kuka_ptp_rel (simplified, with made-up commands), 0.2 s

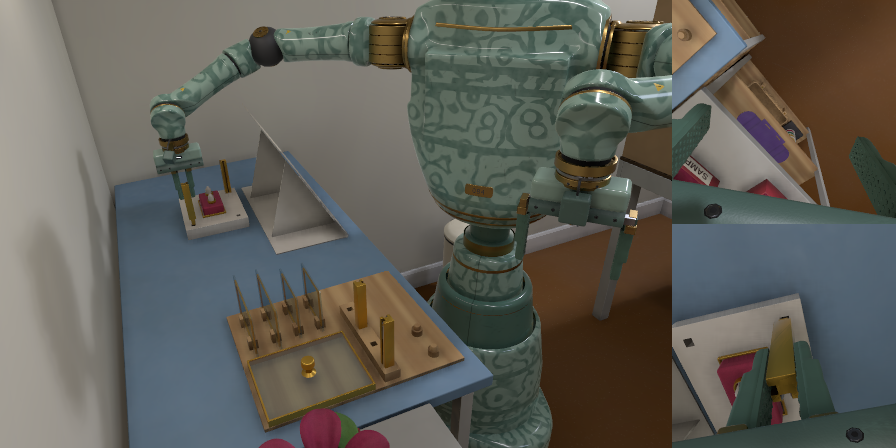R joints 101 87 -124 63 -98 78 -98, 317 -697 124, -1 0 -100, 75 -66 -1, 17. L joints 102 41 -95 95 130 -108 88, 499 209 275, 0 0 -100, 0 100 0, 110. Torso joints 379. Base. Camera 1160 239 685, -75 -44 -49, -48 88 -6

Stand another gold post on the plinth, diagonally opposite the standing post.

R: PTP_REL {A1 -0.91, A2 -0.48, A3 -0.29, A4 -0.45, A5 1.25, A6 -1.14, A7 0.12}
R: GRIP(0.0)
L: PTP_REL {A1 -0.04, A2 -0.01, A3 0.01, A4 -0.10, A5 -0.01, A6 0.00, A7 -0.09}
